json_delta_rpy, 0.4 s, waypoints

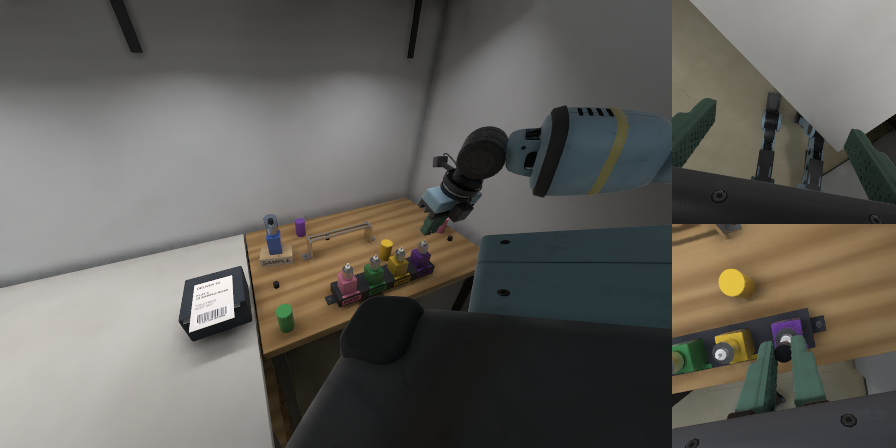R 231 -568 144, 24 -17 -96, -56 -83 0, 14. L 442 134 272, 0 0 -100, 0 -100 0, 110. Head -57 34. Camera 183 -74 460, 45 -69 -57, -84 -54 0

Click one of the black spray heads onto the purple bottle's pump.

{"right": {"position": {"x": 0.0, "y": -0.3, "z": -6.0}, "grip": 0.00}, "left": {"rotation": {"roll": 0.0, "pitch": 0.0, "yaw": 0.1}}, "head": {"pan": 0.1, "tilt": 0.0}}
